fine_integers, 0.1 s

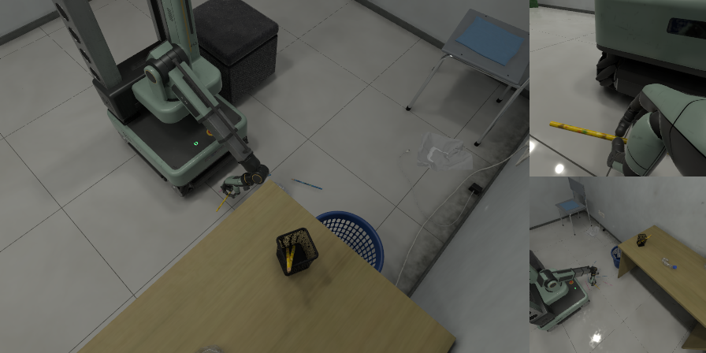R 442 -80 89, 8 -46 -88, -99 -16 0, 0, tips 18 37 106, 19 54 108, 6 43 67, -10 41 60. Camera 1054 -527 1624, -32 37 -87, 72 69 3
44201,-8012,8926,21177,-17961,5273,0,1762,3651,10609,1879,5419,10788,616,4346,6737,-1013,4148,6001

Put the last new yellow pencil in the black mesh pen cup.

44193,-8006,12089,21176,-17962,5269,0,1743,3741,10507,1895,5216,10679,610,4365,6709,-1012,4146,6010
